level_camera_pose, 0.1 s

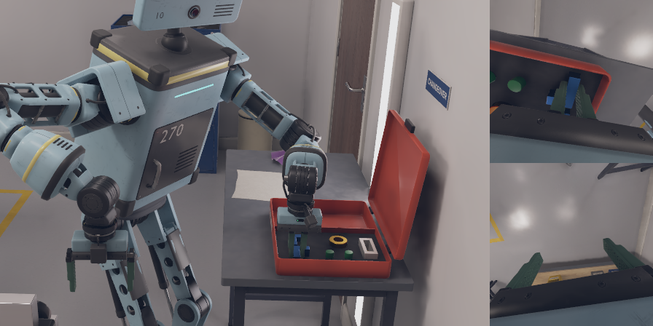R -276 770 1224, -1 100 0, 100 1 10, 110. L 170 840 1523, 0 100 0, -100 0 -1, 17. Base. Camera 887, 1 36 93, 100 -4 0
R431692556499600500600501510110 L543710631500600500400500499017 B500500500

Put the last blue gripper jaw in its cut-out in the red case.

R431693556 L543712630500600500400500499000
